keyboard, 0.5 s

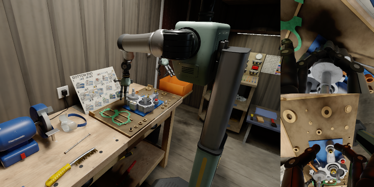R 212 399 1349, 1 100 -1, 80 -1 -60, 30, tips 0 -25 145, 23 102 129, 0 23 146, -23 103 129. L -95 524 1147, 0 100 -9, 8 9 99, 4, tips 0 13 145, 23 -83 144, 0 -9 147, -23 -82 143. Base. Camera 632, 2 40 92, 100 -4 0

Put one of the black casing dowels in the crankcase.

L> z3 thumb 0 12 4 index 0 4 4 middle 0 -17 8
